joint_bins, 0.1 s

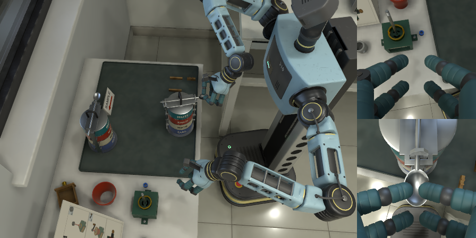R joints 116 16 -102 128 -102 81 21, 374 8 191, 50 2 -86, 5 -100 0, 4, tips 19 -11 108, 19 10 108, -19 11 109, -19 -11 109. L joints 54 84 -41 116 -92 69 -82, 509 337 237, 53 -21 -82, -38 -93 0, 18, tips 18 17 131, 19 -17 131, -19 -17 131, -19 17 131. Torso joints 719. Base. Camera 590 697 1260, -8 -50 -87, -99 15 0

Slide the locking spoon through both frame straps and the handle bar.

128 129 129 128 129 128 127 19 128 128 129 128 128 128 128 128 128 128 128 128 128 128 128 128 128 128 128 41 128 128 128 128 128 128 128 128 128 128 128 128 128 128 128 128
